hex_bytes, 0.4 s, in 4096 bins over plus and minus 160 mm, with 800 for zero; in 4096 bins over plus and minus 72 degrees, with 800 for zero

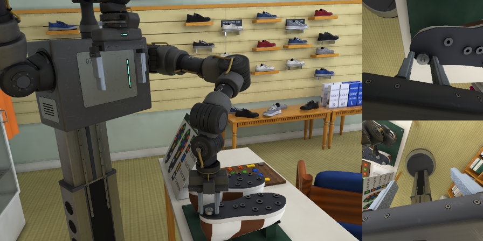R -145 86 661, 0 100 0, -65 0 -76, 110. L 59 489 715, 0 100 1, 100 0 -7, 34. Base. Camera 1442, -1 28 96, 100 5 0

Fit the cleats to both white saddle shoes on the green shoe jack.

80080080080080080000080A80F7FE8067F82D3AFE800800800
